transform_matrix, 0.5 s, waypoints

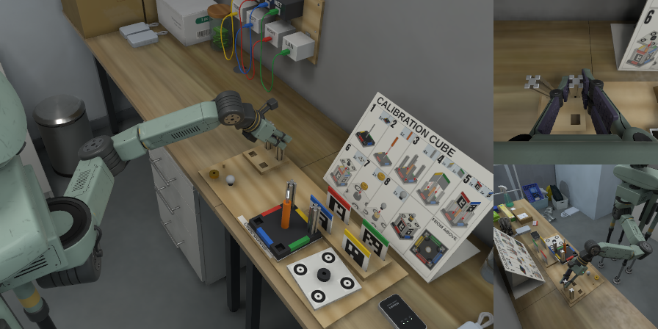R 878 214 102, 70 2 -71, 3 -100 0, 20. Base. Camera 250 -649 985, 37 63 -68, 86 -50 1
matrix: 0.714 0.027 0.700 0.878 0.021 -1.000 0.018 0.214 0.700 0.002 -0.714 0.102; gripper: 0.020
base: 0.000 0.000 0.000

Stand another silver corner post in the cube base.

matrix: 0.714 0.027 0.700 0.866 0.021 -1.000 0.018 0.196 0.700 0.002 -0.714 0.176; gripper: 0.009
